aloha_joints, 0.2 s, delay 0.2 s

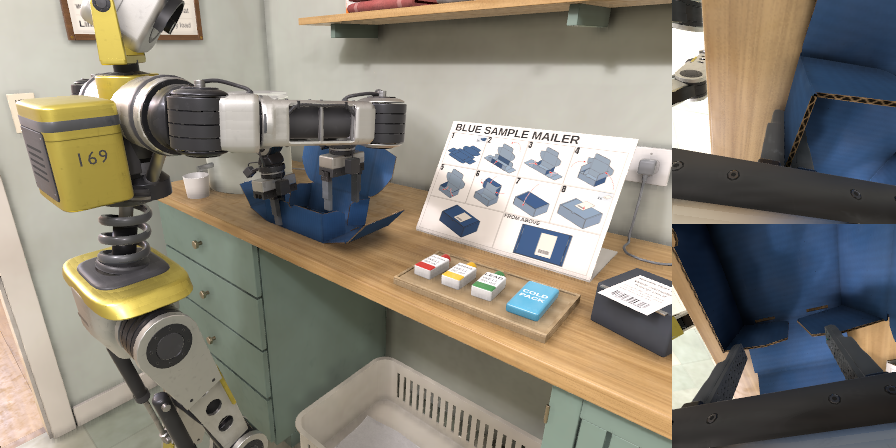R joints 85 26 -92 87 -93 86 152, 469 -89 954, -3 0 -100, 100 0 -3, 85. L joints 84 32 -106 105 -100 66 -15, 401 80 880, 2 -11 -99, 100 0 2, 3. Torso joints 457. Base. Camera -281 -837 1304, 65 67 -36, 71 -70 -2
[1.457, 0.553, -1.855, 1.827, -1.751, 1.158, -0.257, 0.02, 1.483, 0.446, -1.613, 1.522, -1.618, 1.502, 2.646, 0.77, 0.457, 0.000, 0.000, 0.000]

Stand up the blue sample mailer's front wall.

[1.433, 0.541, -1.866, 1.794, -1.744, 1.145, -0.276, 0.00, 1.461, 0.446, -1.628, 1.523, -1.636, 1.478, 2.642, 0.78, 0.455, 0.000, 0.000, 0.000]
